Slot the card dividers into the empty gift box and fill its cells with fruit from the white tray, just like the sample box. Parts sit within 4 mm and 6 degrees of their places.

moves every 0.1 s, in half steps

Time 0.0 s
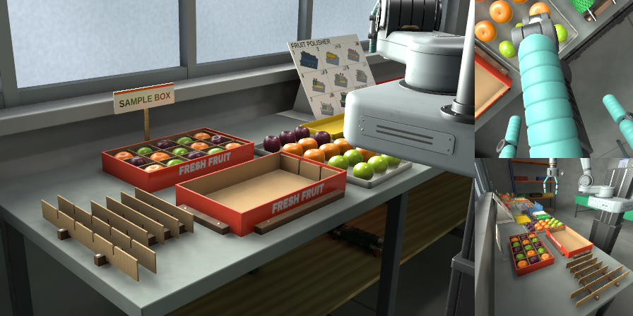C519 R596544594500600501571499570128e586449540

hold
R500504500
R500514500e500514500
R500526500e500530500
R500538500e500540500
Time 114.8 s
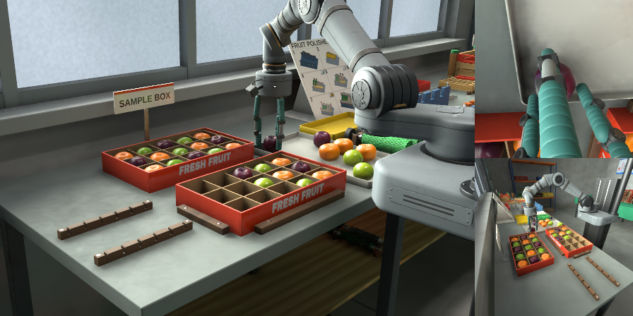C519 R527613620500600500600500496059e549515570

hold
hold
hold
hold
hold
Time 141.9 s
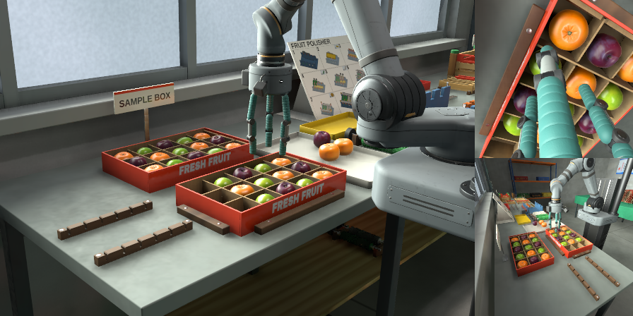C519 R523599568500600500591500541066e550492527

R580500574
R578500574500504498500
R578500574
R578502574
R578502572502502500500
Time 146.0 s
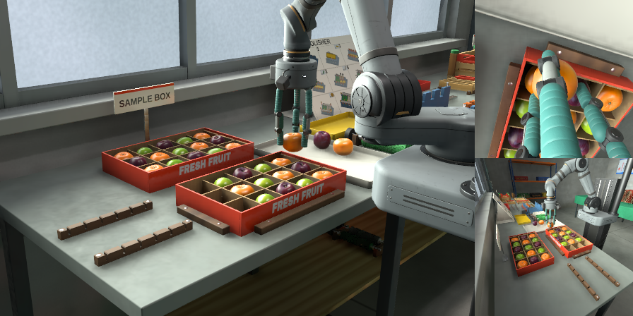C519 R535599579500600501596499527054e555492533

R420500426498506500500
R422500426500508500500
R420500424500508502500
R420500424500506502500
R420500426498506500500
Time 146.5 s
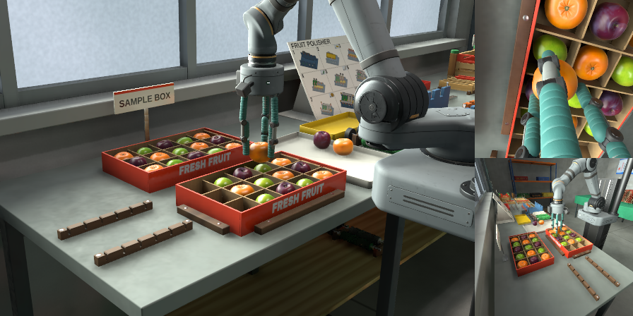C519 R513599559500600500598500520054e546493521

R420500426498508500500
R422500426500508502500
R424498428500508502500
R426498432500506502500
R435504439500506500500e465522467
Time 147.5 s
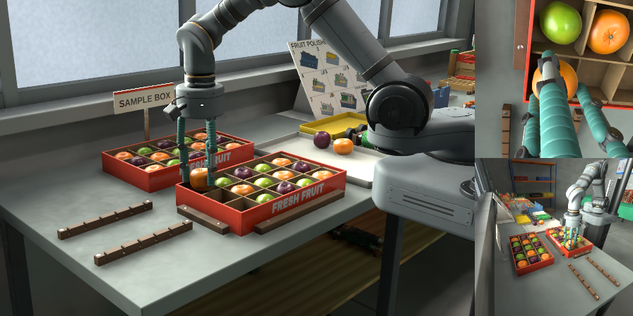C519 R482605530500600500599500510054e528503507

R500518500
hold
hold
hold
R500500500500500500504
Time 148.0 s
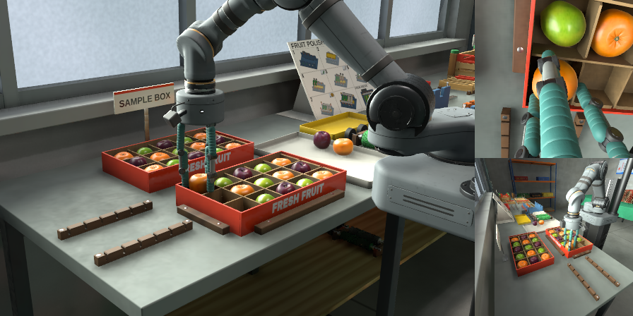C519 R482608530500600500599500510054e527503508

hold
hold
hold
R502496502
R504476506
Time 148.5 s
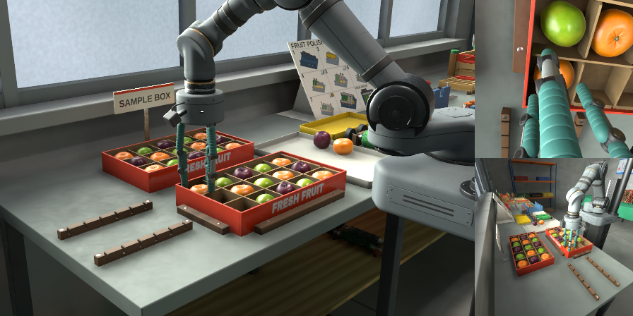C519 R482607530500600500599500510058e528503507

R511456513500498500500
R529456536500494500500
R551472562500490500500
R563488581500490500500
R565496583500490498500
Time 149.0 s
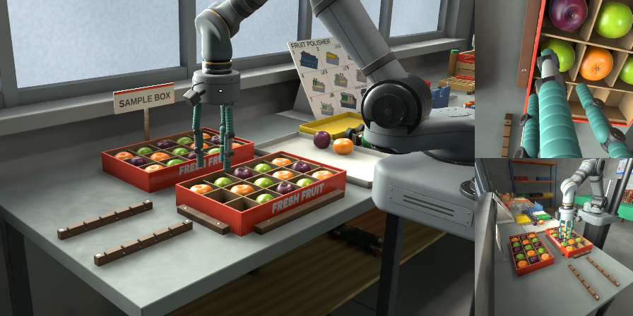C519 R492599542499600500599501516058e536497513

R567500581500488498500
R567500583500488500500
R567500585500490500500
R567500585500488498500
R567500583500488498500
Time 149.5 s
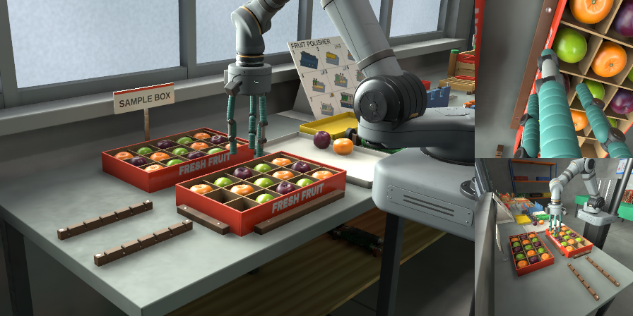C519 R510599565500600500596500527058e544495526

R565500583500488500500
R565500583500490500500e526508550
R567500585500490500500
R567500583502488500500
R565500583502488500500
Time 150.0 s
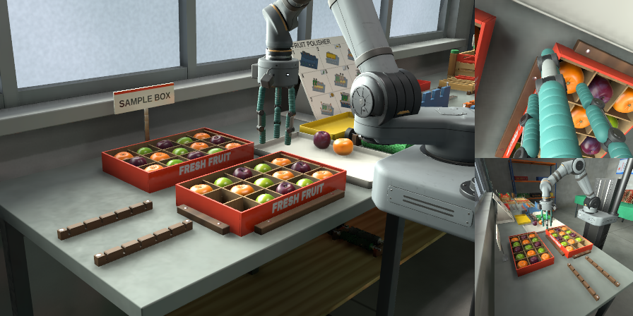C519 R528599587499600500593501537058e552496541

R567500585502488500500
R565500585500490500500
R567502583500490498500
R567502585502488500500
R567502583502488500500
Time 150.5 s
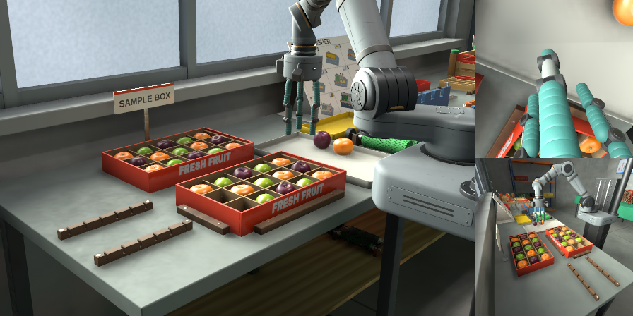C519 R547599610500600500588500547058e560499558

R565502583500490500500
R561508579500490500500
R556514572502490500500
R547514558502492500500
R536512545
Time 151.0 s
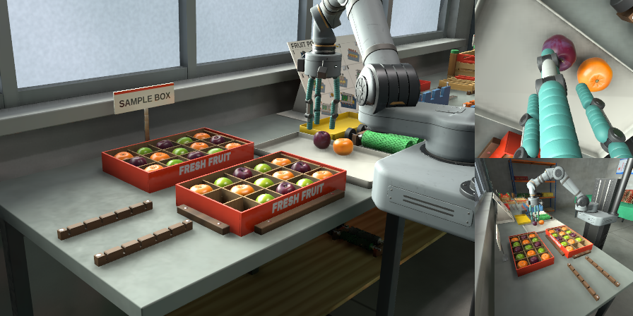C519 R563601629500600499583500555058e570506575

R520508524
hold
hold
hold
hold
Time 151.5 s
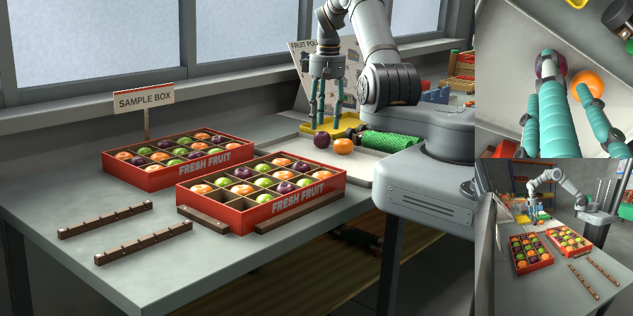C519 R566602632500600500583500555058e571507578

hold
R498524500500504500500
R498548502500510500500
R500552502
R500540502
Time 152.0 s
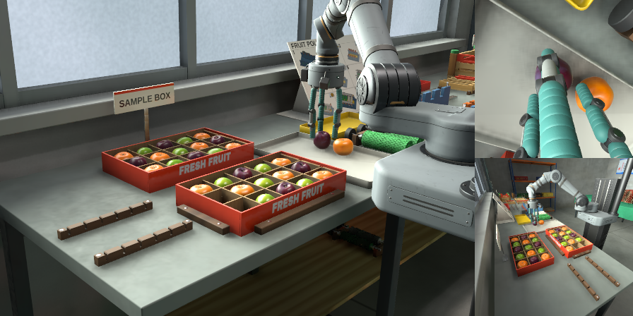C519 R565610633500600500586500552058e571511580

R500522500
hold
hold
R500498500500500500486
hold
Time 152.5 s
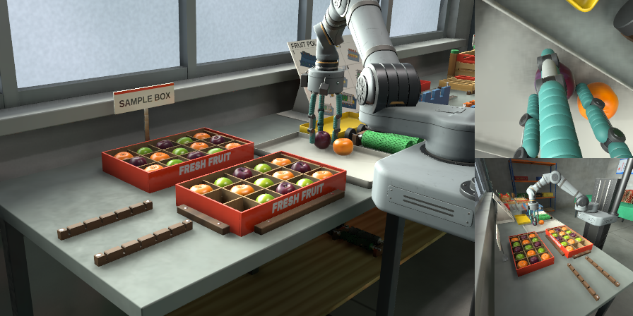C519 R565613633500600500586500552058e570512580

hold
hold
hold
hold
R500496500
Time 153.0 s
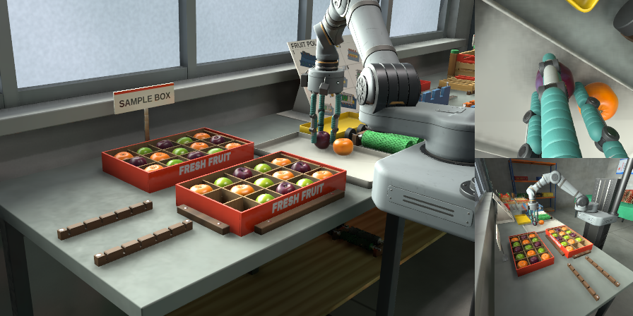C519 R565613633500600500586500552046e570512580

R500470500e499492490
R498444496
R484432473500504500500
R468438448500506500500
R454460425500506500500
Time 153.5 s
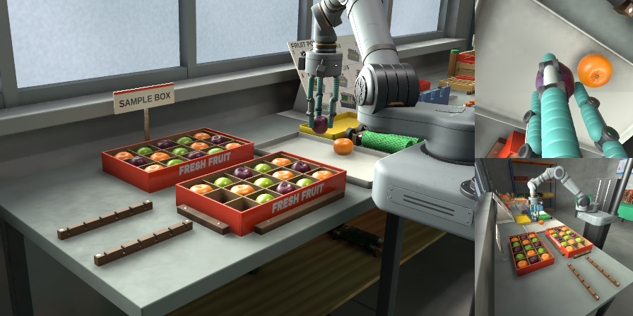C519 R561599626500600501587500549046e569505572

R447482412500506500500
R444496406498506500500
R444500406498506498500
R444500408498508498500
R442500406498508500500
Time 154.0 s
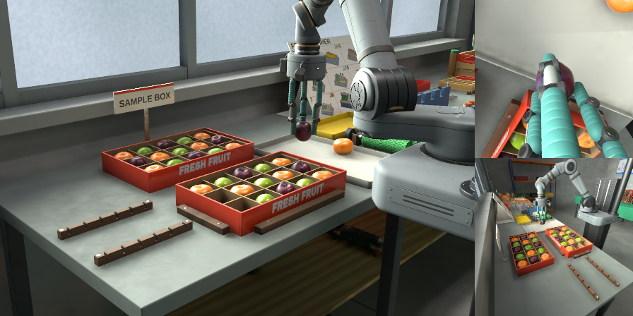C519 R545598601500600501590500543046e560496552

R444500406498506500500
R444500408500506500500
R444498408500506500500
R444498406498506498500
R444500408498506498500
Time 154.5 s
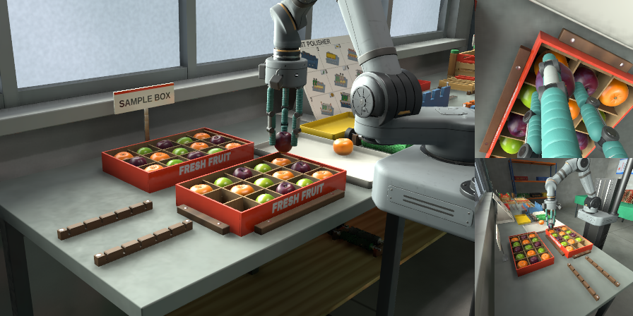C519 R529597576500600500593500538046e554492533

R444500408498506500500
R444500406498506500500e481500435
R444500408500506500500
R442500408500508500500
R442498408498508500500
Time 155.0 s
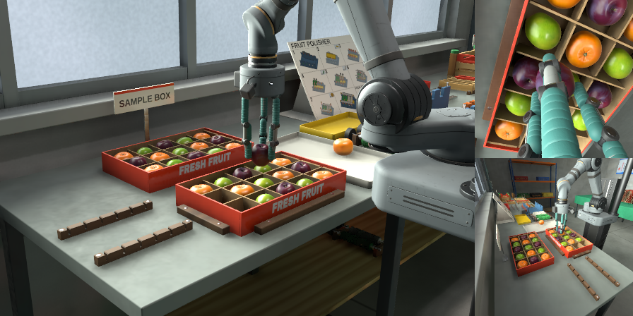C519 R514598551500600500595500531046e548491516

R444498408498506500500
R444500408500506500500
R447500412500506502500
R449502418500506502500
R456508427498506500500
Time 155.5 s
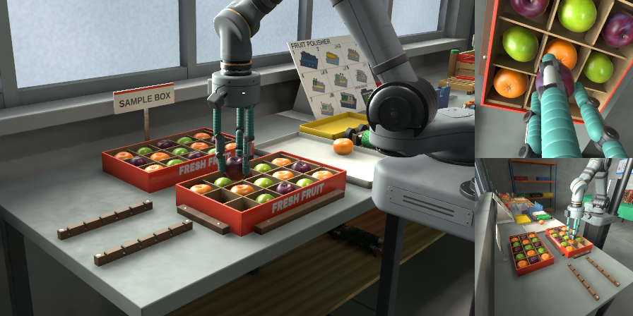C519 R499598527500600501597500526046e543492503

R463516437498504500500
R472526454
R484536471500502502500
R491538489
R498532498
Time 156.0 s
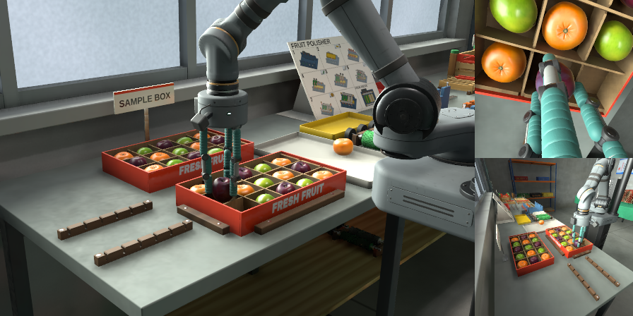C519 R493606518500600500597500524046e537496499

R500518502
hold
hold
hold
R500500500500500500505
hold
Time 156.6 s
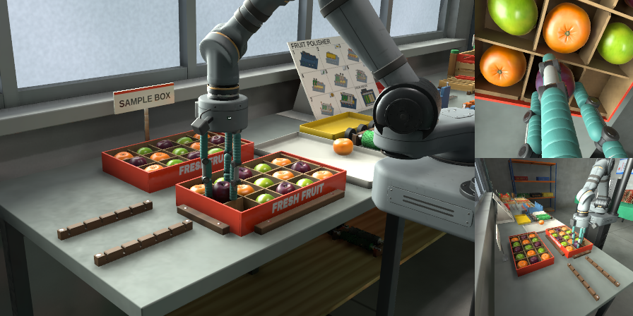C519 R494608518500600500597500524046e536497499

hold
hold
R500496500
R504474504500498500500
R511454513500496500514
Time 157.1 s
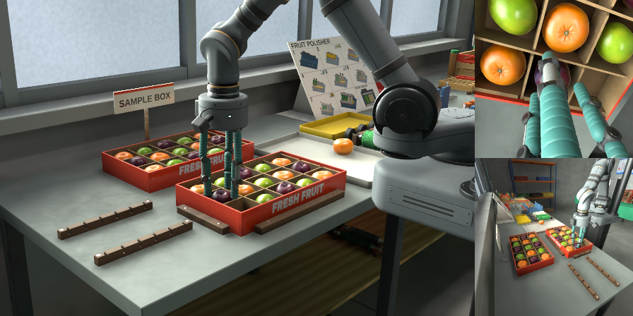C519 R494607518500600500597500524051e537496499

R531456540500490500500
R551472564500484500500
R563488579498482500500
R567498581498480498500
R567500583500480498500
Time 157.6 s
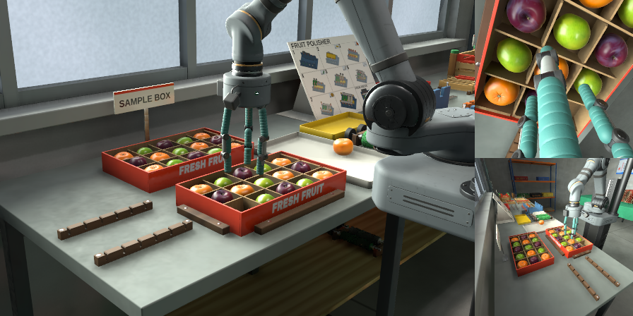C519 R507599535499600499593501538065e546490506

R567500583502480498500e523496538
R569500583500480500500e525498538
R567500581500480500500
R567500585502482498500
R567502585502482498500
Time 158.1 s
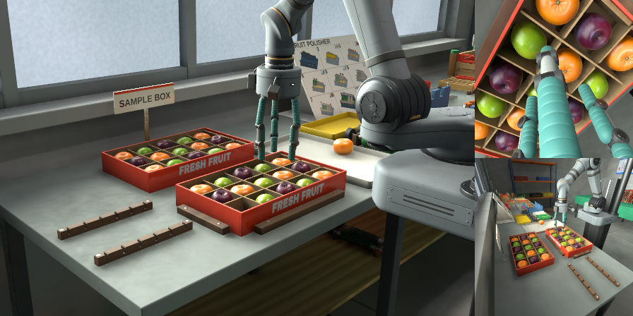C519 R526599557499600500584501554065e553489518

R569500583500480500500
R569500583500480500500
R567500583500480500500
R567500583502480498500
R567500583502480498500
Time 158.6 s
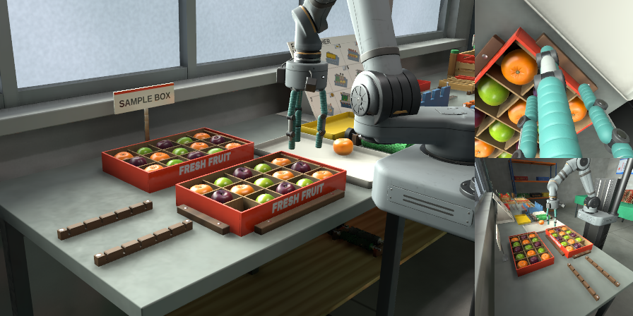C519 R545599580500600500573501569065e560490534

R567500583502480500500
R567500583500480500500
R567500583500480500500
R567502583502480500500
R565504583502482500500
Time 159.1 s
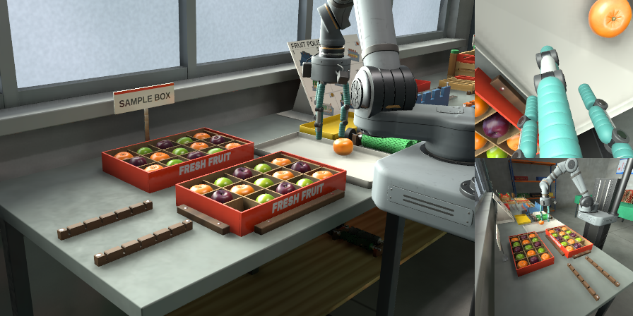C519 R564599602500600499558501581065e569493553

R562508577502482500500
R558512572502484500500
R547514558502488500500
R536514543502494500500
R518508523
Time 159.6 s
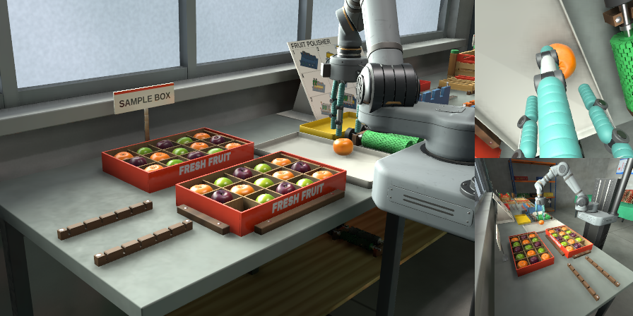C519 R578602619500600499548500588065e577499568

R505502508
R500500500500500500500
hold
hold
R500526500
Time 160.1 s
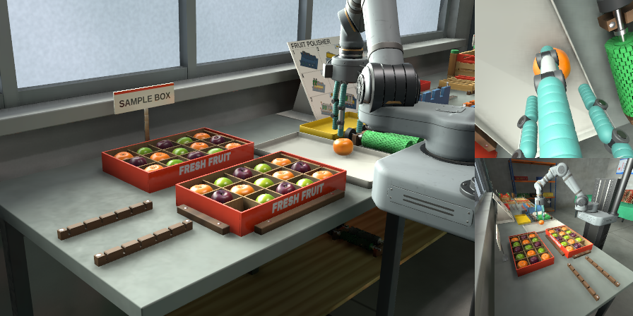C519 R579602620500600500547500588065e578499569

R498550498e495524512
R498554500e495526512
R498542500e497520510
R500524500
hold
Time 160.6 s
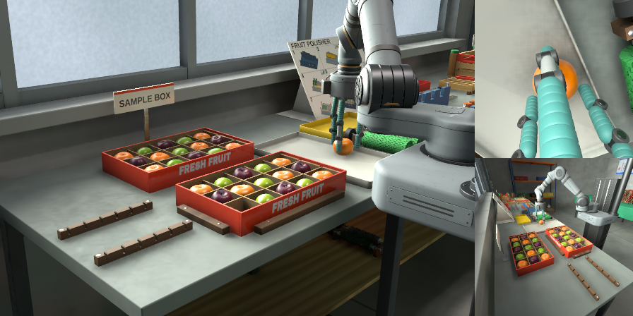C519 R579614620500600499548501588065e577505573

hold
R500500498502500500486
hold
hold
hold
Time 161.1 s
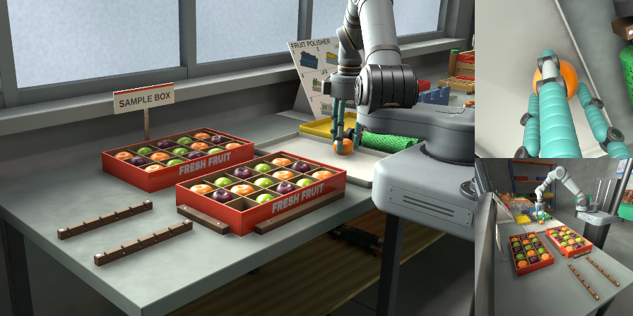C519 R579614620500600500548500588054e577505572

hold
hold
R502494502500498500497
R500470502
R498444496
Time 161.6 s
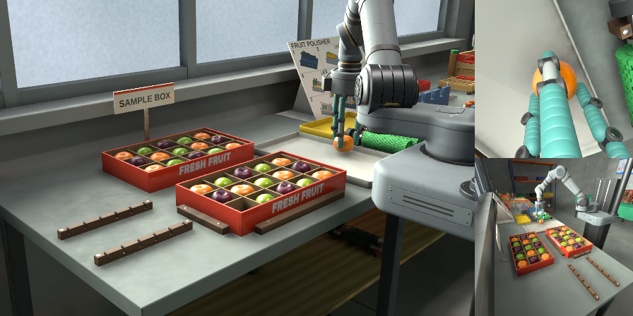C519 R579609620500600500547500588053e577503571

R484432473500498500500
R468438446498496500500
R452460426498494500500
R445484414500492500500
R442496408500492500500
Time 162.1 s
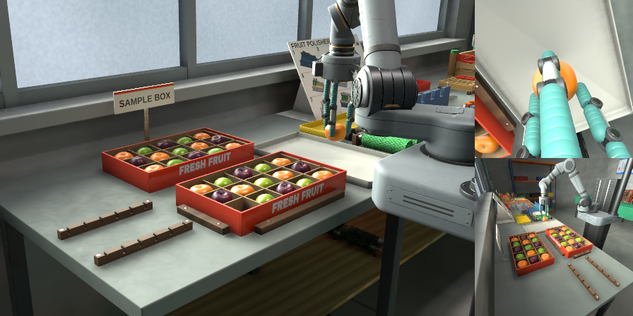C519 R567598603500600501542499591053e572493555

R442498406498492498500
R442500408498492498500
R442500408498492500500
R442500408498492500500
R442500408498492500500
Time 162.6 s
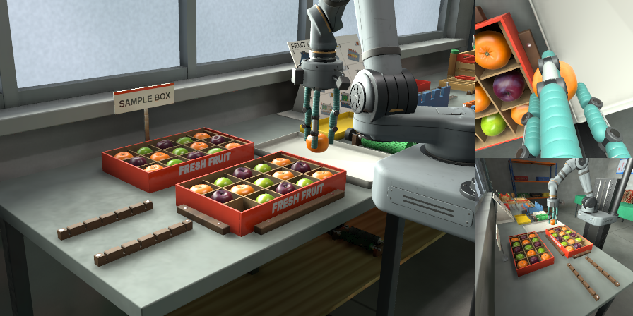C519 R551598578500600501535499594053e564488535

R442500408498492500500
R442498408498492500500
R442498408498492500500
R442500408498492500500
R442500408500492500500
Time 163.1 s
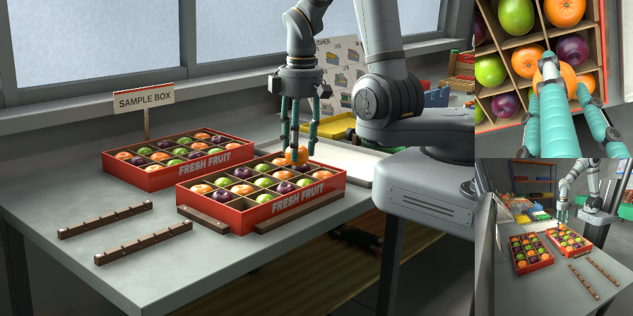C519 R535598553500600500528500596053e559486517

R442500408500492500500
R444500408498492500500
R443500410498492500500e484504445
R443500410498492502500e482504447
R442500406500492502500e482504451
